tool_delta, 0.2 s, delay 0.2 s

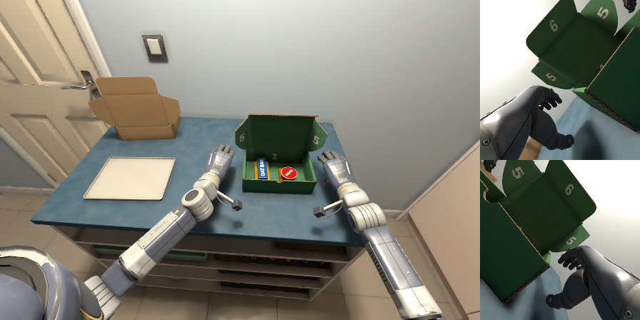R 299 539 492, 11 67 73, -25 -69 68, 68, tips 15 5 125, 21 88 126, 4 88 126, -12 89 122, -27 90 108. L -50 539 524, 3 68 74, -37 69 -62, 68, tips 15 -5 124, 21 -88 125, 4 -88 125, -13 -89 122, -27 -91 109. Base. Head 12 45. Camera 1463, 0 71 71, 100 0 0

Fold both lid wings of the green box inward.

R450530515504510492501t500500500i500500500m500500500r500500500l500500500 L471477498494502502499t501501500i500500500m500500499r500500500 B500500500
